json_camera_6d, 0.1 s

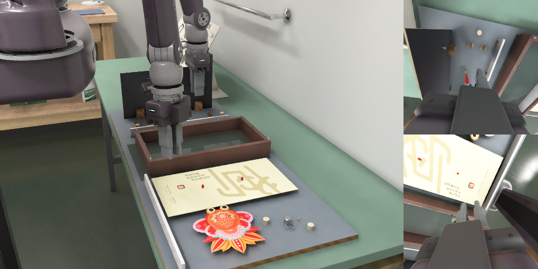R -68 37 895, 4 94 33, -65 28 -71, 18. L -14 -141 1244, 0 90 43, 33 41 -85, 26. Base. Camera 524, 0 -90 -44
{"right": {"position": [-0.068, 0.037, 0.895], "rotation": [0.762, 0.190, -0.619, -0.647, 0.278, -0.710], "gripper": 0.018}, "left": {"position": [-0.014, -0.141, 1.244], "rotation": [0.944, -0.146, 0.297, 0.331, 0.409, -0.850], "gripper": 0.026}, "base": [0.000, 0.000, 0.000]}

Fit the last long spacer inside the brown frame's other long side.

{"right": {"position": [-0.099, 0.051, 0.869], "rotation": [0.503, 0.339, -0.795, -0.864, 0.204, -0.460], "gripper": 0.018}, "left": {"position": [-0.014, -0.141, 1.243], "rotation": [0.944, -0.147, 0.296, 0.331, 0.410, -0.850], "gripper": 0.026}, "base": [0.000, 0.000, 0.000]}
